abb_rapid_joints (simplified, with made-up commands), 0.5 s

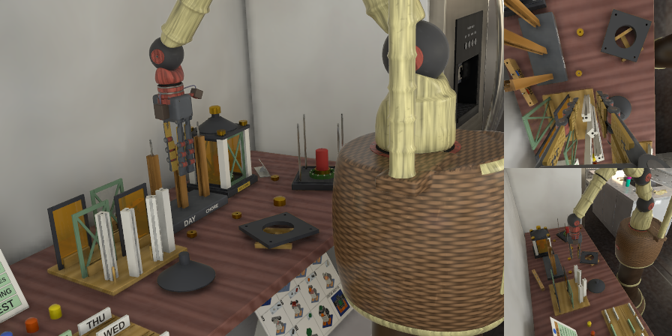R joints -12 25 28 90 -1 37 -74, 608 122 229, 0 -1 -100, -100 6 0, 35. Torso joints 425. Base. Camera -476 1175 697, 60 -74 -31, -79 -61 -7
MoveAbsJ [-12.1,25.0,27.6,89.7,-0.9,37.4,-73.6], v10, fine, tool0;
g_MoveTo 34.9;
Set_torso [424.6];
Set_base [0.0,0.0,0.0];

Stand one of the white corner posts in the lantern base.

MoveAbsJ [-17.8,27.7,26.9,86.4,-0.3,38.5,-75.3], v150, fine, tool0;
Set_base [0.1,0.1,0.0];
